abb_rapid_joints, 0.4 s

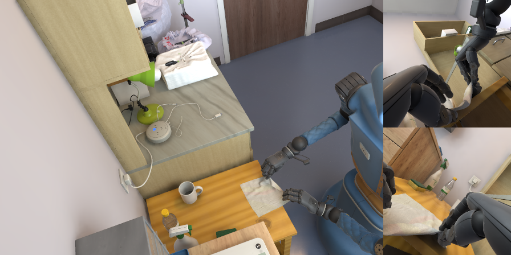R joints -9 18 -3 117 11 -15 3, 505 -251 543, 56 10 -82, 81 14 57, 0, tips 15 41 124, 24 51 125, 6 53 125, -13 48 121. L joints 47 9 -104 71 -95 -61 135, 460 -128 516, 67 -60 -44, -33 29 -90, 22, tips 17 -28 124, 25 -66 125, 6 -66 125, -14 -66 121. Torso joints 133. Camera 857 520 1914, -5 -67 -74, -94 28 -19
T_ROB_R: MoveAbsJ [-9.4,18.3,-3.2,116.6,11.5,-15.5,3.4], vmax, fine, tool0;
T_ROB_R: g_MoveTo 0.0;
T_ROB_R: Set_thumb [14.6,40.6,124.2];
T_ROB_R: Set_index [23.8,51.0,125.1];
T_ROB_R: Set_middle [5.6,52.7,125.5];
T_ROB_R: Set_ring [-12.7,47.9,120.5];
T_ROB_L: MoveAbsJ [46.7,8.8,-104.0,70.7,-95.3,-61.4,135.2], vmax, fine, tool0;
T_ROB_L: g_MoveTo 21.7;
T_ROB_L: Set_thumb [16.6,-27.6,123.7];
T_ROB_L: Set_index [25.2,-65.5,124.6];
T_ROB_L: Set_middle [5.6,-66.2,124.6];
T_ROB_L: Set_ring [-14.3,-66.1,120.8];
Set_torso [132.5];

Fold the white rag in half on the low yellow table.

T_ROB_R: Set_thumb [19.5,64.8,114.5];
T_ROB_R: Set_index [23.0,36.7,119.5];
T_ROB_R: Set_middle [5.6,45.8,121.4];
T_ROB_R: Set_ring [-12.2,47.9,120.5];
T_ROB_L: MoveAbsJ [46.6,8.9,-104.2,70.6,-95.5,-61.7,135.4], vmax, fine, tool0;
T_ROB_L: g_MoveTo 12.8;
T_ROB_L: Set_thumb [16.6,-31.5,123.2];
T_ROB_L: Set_index [25.2,-60.6,124.6];
T_ROB_L: Set_middle [5.6,-61.2,124.6];
T_ROB_L: Set_ring [-14.3,-61.2,120.8];
